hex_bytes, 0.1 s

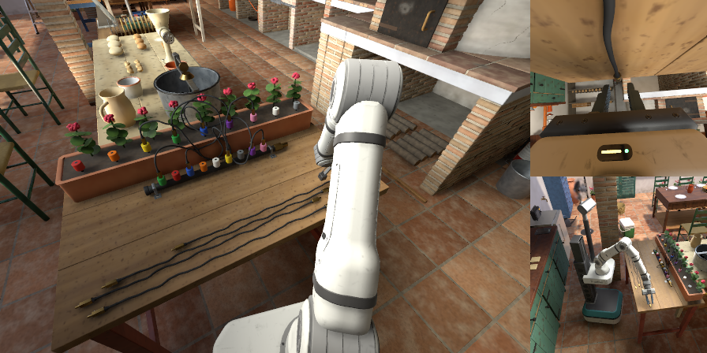R 353 612 667, 72 57 39, -47 -1 88, 31. Base. Camera 1446, 0 71 70, 100 0 0

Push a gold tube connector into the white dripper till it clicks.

827808822800800800C0B800800800
